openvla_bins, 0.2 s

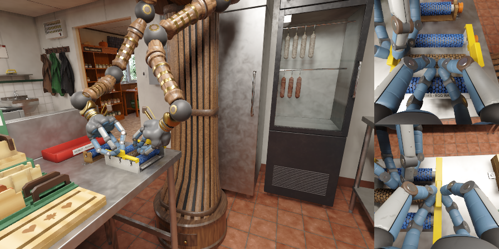R -282 107 809, 64 75 -15, -76 61 -23, 8, tips 0 -11 176, 18 6 175, 7 16 174, -10 -2 174. L -205 104 866, -64 55 53, -7 -74 67, 8, tips 0 17 179, 17 1 180, 4 -11 177, -12 6 177. Base. Camera 390, -3 -96 -26

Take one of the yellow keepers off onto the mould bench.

128 117 125 128 128 128 0 128 127 128 130 126 130 127 130 131 128 127 128 128 129 129 128 128 128 35 128 128 128 128 128 128 126 126 128 126 127 128 128 128 128
